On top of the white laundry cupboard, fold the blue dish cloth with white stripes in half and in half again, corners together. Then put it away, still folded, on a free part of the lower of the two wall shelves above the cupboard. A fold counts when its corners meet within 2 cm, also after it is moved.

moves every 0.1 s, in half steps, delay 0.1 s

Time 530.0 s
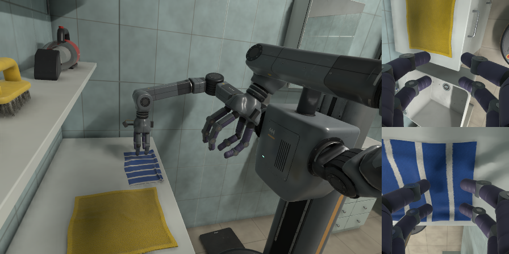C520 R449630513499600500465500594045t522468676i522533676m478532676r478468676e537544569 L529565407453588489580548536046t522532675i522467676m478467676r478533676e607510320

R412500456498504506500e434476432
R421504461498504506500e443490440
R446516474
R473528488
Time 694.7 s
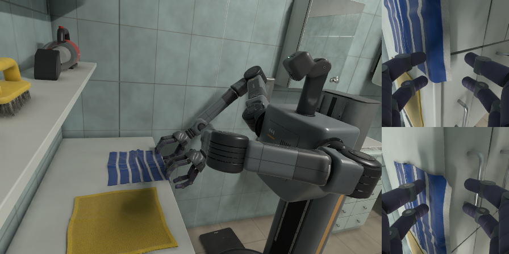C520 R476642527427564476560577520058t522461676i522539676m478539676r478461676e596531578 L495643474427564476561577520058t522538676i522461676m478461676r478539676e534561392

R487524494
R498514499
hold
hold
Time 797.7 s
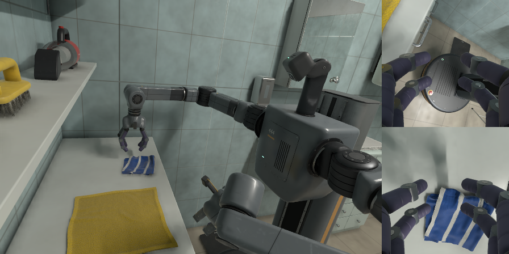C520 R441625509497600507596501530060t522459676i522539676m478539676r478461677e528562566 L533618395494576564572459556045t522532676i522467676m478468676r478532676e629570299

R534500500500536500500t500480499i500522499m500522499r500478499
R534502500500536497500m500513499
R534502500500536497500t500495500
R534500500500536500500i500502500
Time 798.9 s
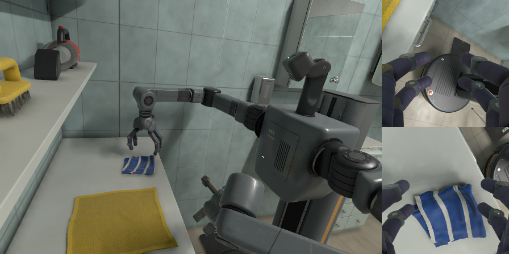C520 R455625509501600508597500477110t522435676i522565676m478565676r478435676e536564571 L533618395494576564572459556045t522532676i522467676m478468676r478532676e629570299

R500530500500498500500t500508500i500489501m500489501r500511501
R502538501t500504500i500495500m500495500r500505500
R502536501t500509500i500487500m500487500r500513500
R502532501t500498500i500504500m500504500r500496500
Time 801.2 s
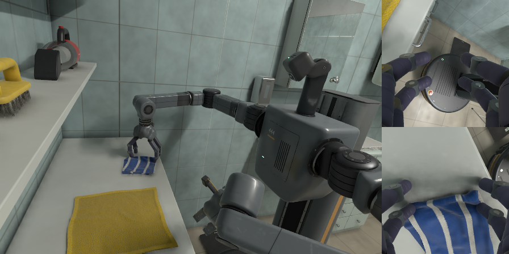C520 R456636509501600507598500478103t522439676i522561676m478563675r478438675e536565572 L533618395494576564572459556045t522532676i522467676m478468676r478532676e629570299

R502504501t500489500m500515500r500487500
R502506501m500514499r500488499
Rm500503500r500492499
Rm500497500
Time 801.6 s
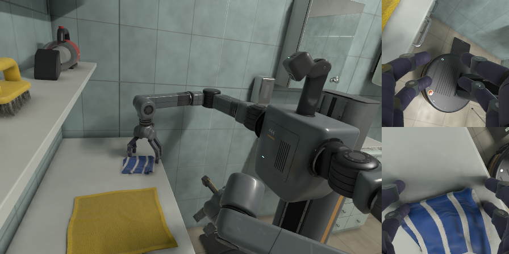C520 R456636509501600507598500478123t522428676i522571676m478575676r478428676e536565572 L533618395494576564572459556045t522532676i522467676m478468676r478532676e629570299

Rm500495500
R500504500m500495500r500500499
Rr500501500
Rm500497500r500502500
Rm500496501r500503501
Rr500504501
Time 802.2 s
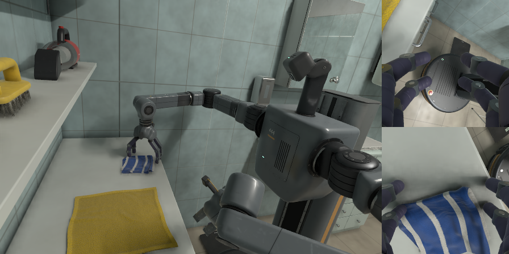C520 R456636509501600507598500478126t522427676i522572676m478574675r478424675e536565572 L533618395494576564572459556045t522532676i522467676m478468676r478532676e629570299

R500506500m500496501r500505501
Rr500506501
Rr500506501
Rm500495501r500506501
Rr500506501
Rr500506501
R500500500500500500500r500506502
R500486500501500498500r500506502
R498470499r500505501
R498448499m500501500r500500499
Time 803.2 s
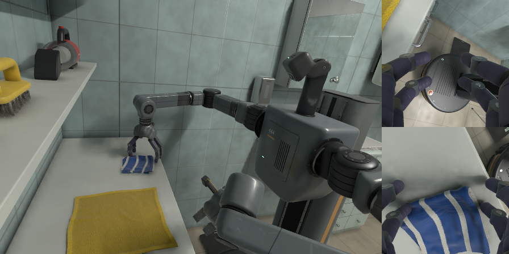C520 R456634509502600507598500478126t522427676i522572676m478570676r478431677e537565572 L533618395494576564572459556045t522532676i522467676m478468676r478532676e629570299

R500432500m500503500r500497499
R500448500
R500480500r500497500
hold
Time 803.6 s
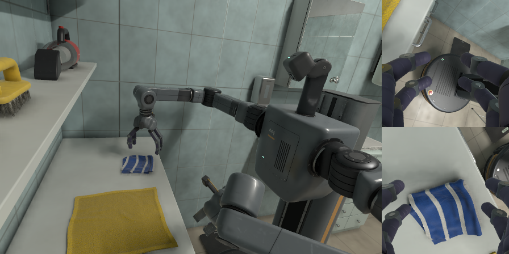C520 R456623509501600508598500478125t522427676i522572676m478572676r478429676e536564572 L533618395494576564572459556045t522532676i522467676m478468676r478532676e629570299

hold
R499502492t500504500i500499500m500499500r500502500
R497502482499500502500t500512500i500490500m500490500r500511500
R495504481497500500500t500512500i500489500m500489500r500512500
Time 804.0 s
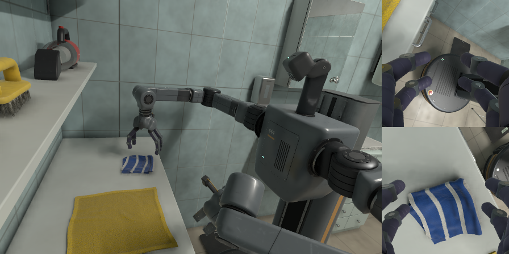C520 R455624508502600507598500478122t522430676i522571676m478571676r478429676e536564571 L533618395494576564572459556045t522532676i522467676m478468676r478532676e629570299

R495504481497500500500t500508500i500489500m500489500r500512500
R495504481t500504500i500489500m500489500r500512500
R495504481497500500500t500503500i500489500m500489500r500512500
R495504481t500505500i500489500m500489500r500510500
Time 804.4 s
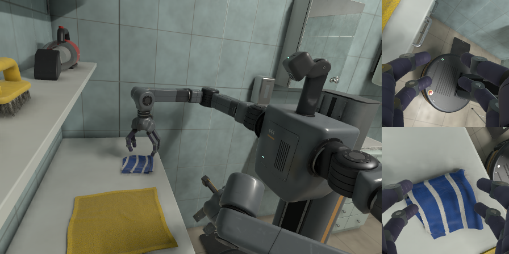C520 R454625503501600506598500478096t522441676i522556676m478556676r478445676e533564570 L533618395494576564572459556045t522532676i522467676m478468676r478532676e629570299

R495504481497500500500t500507500i500496500m500496500r500505500
R495504481t500509500i500496500m500496500r500503500
R495504481496500502500t500499500i500496500m500496500r500504500
R495504481t500507499i500482497m500482497r500517498
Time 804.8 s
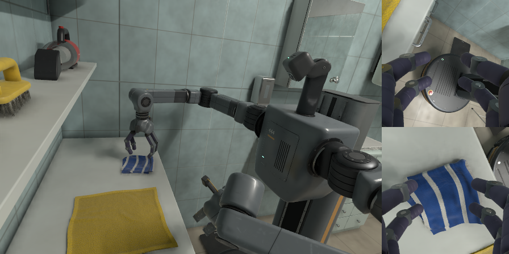C520 R453625500502600504598499478082t522448676i522550676m478550676r478452676e531564568 L533618395494576564572459556045t522532676i522467676m478468676r478532676e629570299

R495504481t500502500i500498500m500498500r500502500
R495504481499500502500t500513498i500489498m500489498r500510498
R495504481497500500500t500501500i500508501m500508501r500491501
R495504481497500500500
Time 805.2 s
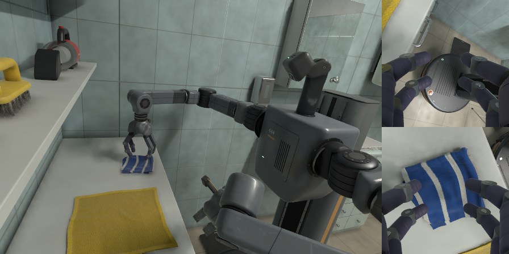C520 R452626495500600503598500478067t522454676i522540675m478540675r478461675e529564566 L533618395494576564572459556045t522532676i522467676m478468676r478532676e629570299

R497506482
R497510485497500500500
R497514487
R498514493499500502500
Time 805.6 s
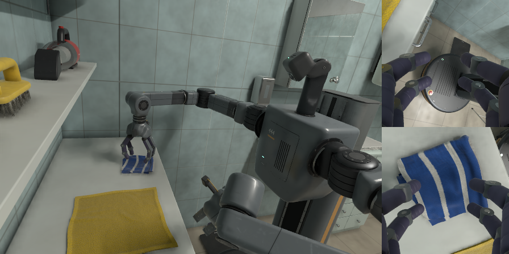C520 R451628491501600500598499478074t522453676i522546676m478546676r478453676e527564565 L533618395494576564572459556045t522532676i522467676m478468676r478532676e629570299

R500516497
R500516500
R500516500
R500516500
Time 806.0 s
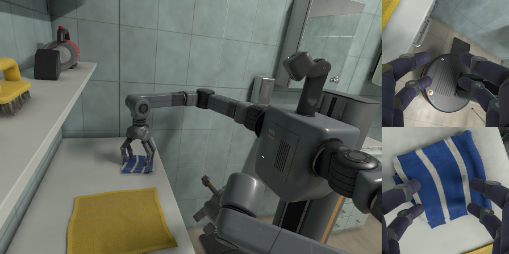C520 R451632490500600500598500478074t522453676i522547676m478547676r478453676e527565564 L533618395494576564572459556045t522532676i522467676m478468676r478532676e629570299

R500516500
R500516500
R500516500e500496500 Le500502500
hold
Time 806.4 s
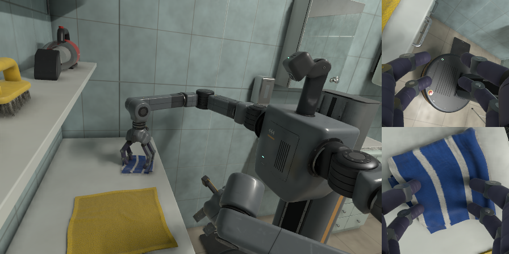C520 R451635490500600500598500478074t522453676i522547676m478547676r478453676e526566564 L533618395494576564572459556045t522532676i522467676m478468676r478532676e629570299

R502504501
hold
hold
R510504498500496500500i500501500m500501500
R528504492500488500500
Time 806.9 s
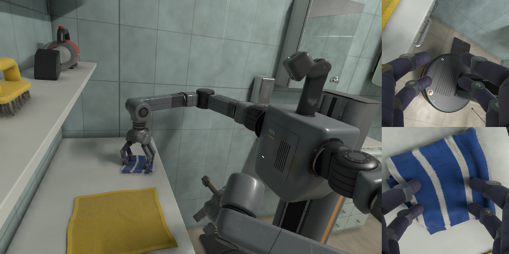C520 R451636490500600500598500478074t522453676i522547676m478547676r478453676e527565564 L533618395494576564572459556045t522532676i522467676m478468676r478532676e629570299

R539504488501482498500r500501500
R541504488501480498500
R541504488501480498500m500502500
R543504489500480497500
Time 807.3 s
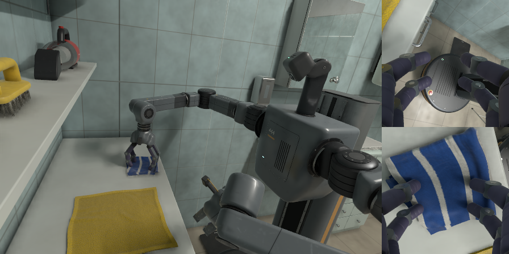C520 R458636488499600500599501490074t522453676i522547676m478546676r478452676e529565566 L533618395494576564572459556045t522532676i522467676m478468676r478532676e629570299

R544506487500480497500
R544506487501480498500
R533504491501484498500i500502500r500502500
R517504496
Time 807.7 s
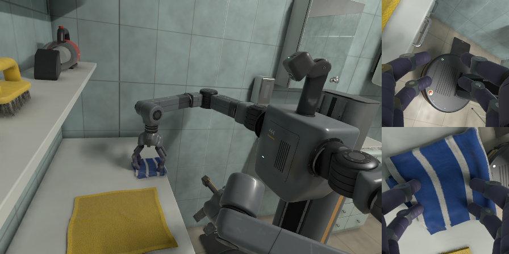C520 R467636485500600500600500504074t522453676i522547676m478547676r478452676e532566569 L533618395494576564572459556045t522532676i522467676m478468676r478532676e629570299

hold
hold
R500476503500500500500t500504500i500496500m500497500r500505500 L497498503t500497500i500503500m500503500r500498500
R501452506t500512500i500488500m500488500r500512500 L495494512497502503500t500495499i500507499m500507499r500493499
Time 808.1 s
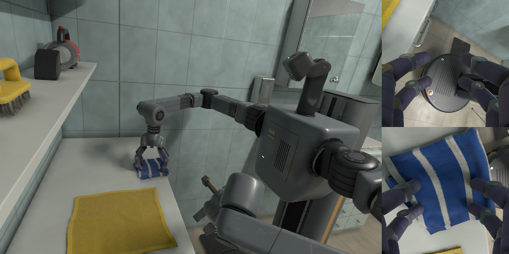C520 R469636484500600500600500508075t522453676i522548676m478547676r478453676e533566569 L533618395494576564572459556045t522532676i522467676m478468676r478532676e629570299

R499450517499496504500i500488500r500511500 L486496533487502510500t500498500i500503500m500502500r500498500
R500462531498494509500t500505499i500493499m500493499r500507499 L477504556477504515500t500495499i500507498m500507498r500493498
R499478538497494513500t500514497i500479495m500479495r500522495 L470508571475504518500t500501501i500499501m500498501r500502501
R497490539497494513500t500503500i500495500m500496500r500505500 L469506575472504521500i500498501m500498501r500502501e397496508
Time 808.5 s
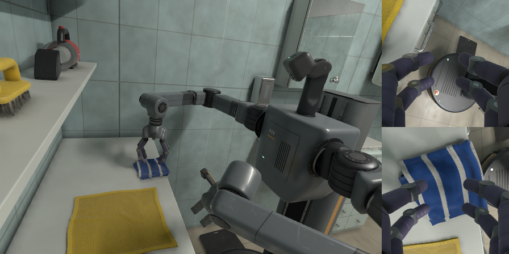C520 R469626488496600499599504510053t522464676i522537676m478537675r478464676e537565572 L530618401490581557576469557036t522528675i522473675m478473675r478527675e620571299

R498494537498494512500t500510498i500486497m500487497r500513497 L468508573472504521500e385484519
R498494537498494512500t500494502i500508503m500508503r500490503 L470510571472504521500
R499494538498494512500i500508502m500508502r500491502 L470510571472504521500
R499492538497494513500 L471508572472504521500
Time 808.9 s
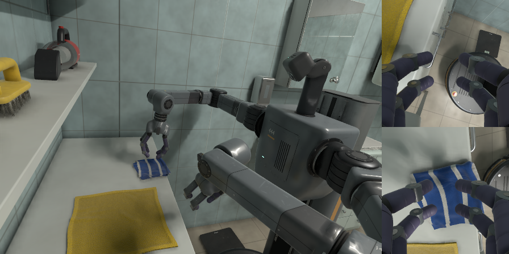C520 R468625496487599497598514515033t522472674i522525674m478526674r478475674e547565578 L523621417479589540581493559039t522529676i522471676m478471676r478529676e595569303

R499494538497494513500 L471510572472504518500
R498494537497494513500 L471510572472504518500
R498494537497494513500 L470510571472504521500
R499494538498494512500 L470512571472504521500
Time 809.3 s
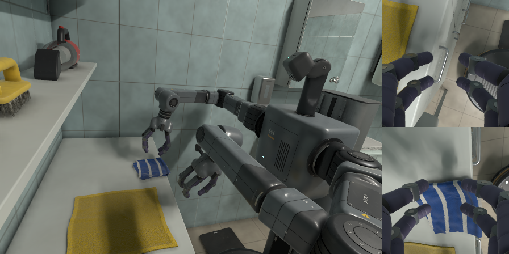C520 R467623505477597494595524519049t522466676i522534676m478534676r478466676e558566582 L515623432467592521582517555039t522529676i522471676m478471676r478529676e568564317

R499494538498494512500 L471512572472504521500
R497494539497494513500 L471510572472504521500
R499494538497494513500 L471510572473504520500
R499494538497494513500e553514505 L471512572472504518500
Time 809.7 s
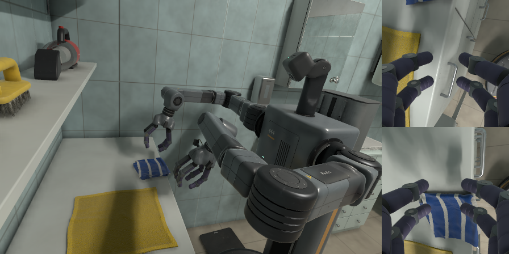C520 R466622513468594491592533523049t522466676i522534676m478535676r478466676e570567585 L508625448453588503579541546039t522529676i522471676m478471676r478529676e547557341

R498494537497494513500e551518504 L471514569471504520500
R498494537497494513500 L471514569472506521500
R499494538497494513500 L470512571473506520500
R500494534498494512500 L474512566475504518500
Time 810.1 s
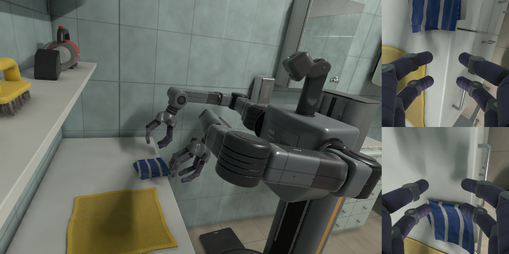C520 R465620520461591487587541526049t522466676i522534676m478535676r478466676e582569586 L501628461442580488574559534039t522529676i522471676m478471676r478529676e537551369

R499496520 L485508540485502511500
L495504512496502505500
hold
R501498496
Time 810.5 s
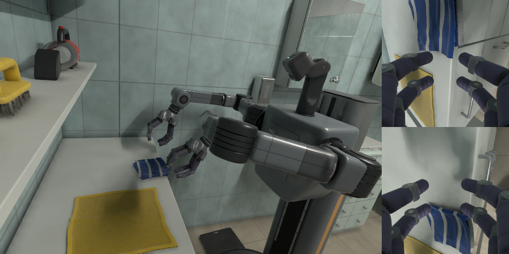C520 R465620527455588485584547528049t522466676i522534676m478535676r478466676e588570586 L496630473433571478567571523039t522529676i522471676m478471676r478529676e535550386

hold
hold
R500500503
L499500502
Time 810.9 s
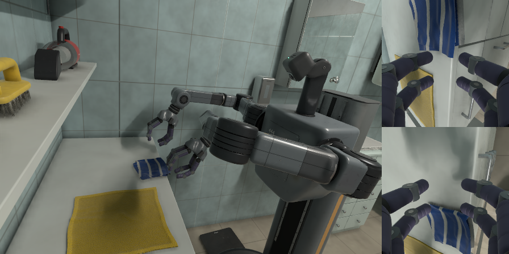C520 R465619526455588485584547528049t522466676i522534676m478535676r478466676e588570586 L496629472433571478567570523039t522529676i522471676m478471676r478529676e535550385

R500500500
hold
hold
hold
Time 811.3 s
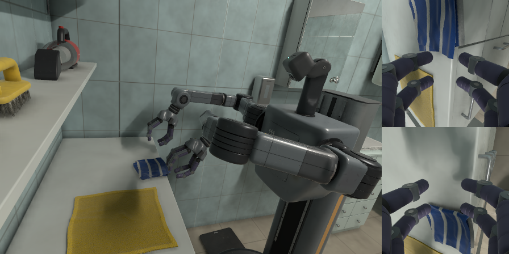C520 R465620527455588485584547528049t522466676i522534676m478535676r478466676e588570586 L496630473433571478567570523039t522529676i522471676m478471676r478529676e535550386

L497514497
L491528498
L483524496
L477514494
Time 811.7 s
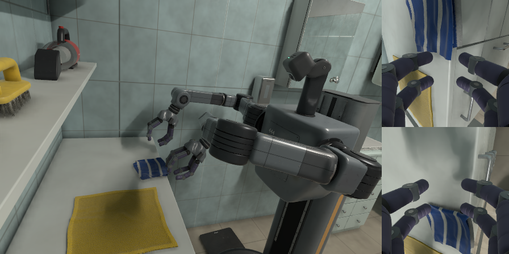C520 R465619527455588485584547528049t522466676i522534676m478535676r478466676e588570586 L495633472433571478567570523039t522529676i522471676m478471676r478529676e535551386

L475504490
R501498498 L475500490
hold
L496500499
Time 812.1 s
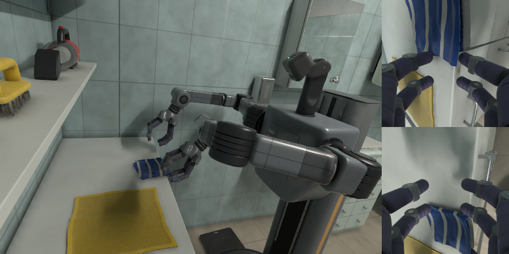C520 R465619527455588485584547528049t522466676i522534676m478535676r478466676e588570586 L490634471433571478567570523039t522529676i522471676m478471676r478529676e535552385

L500500500
hold
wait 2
L500498497
hold
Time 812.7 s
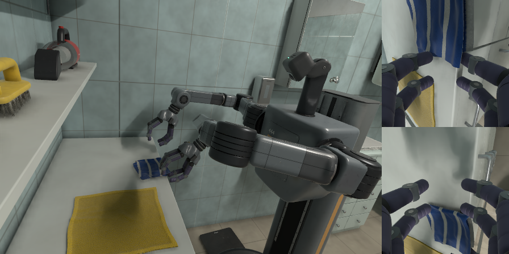C520 R465619527455588485584547528049t522466676i522534676m478535676r478466676e588570586 L489634470433571478567570523039t522529676i522471676m478471676r478529676e535552385

hold
L501500498
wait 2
L502500501t500494500i500505500m500506500r500495500
L504500501
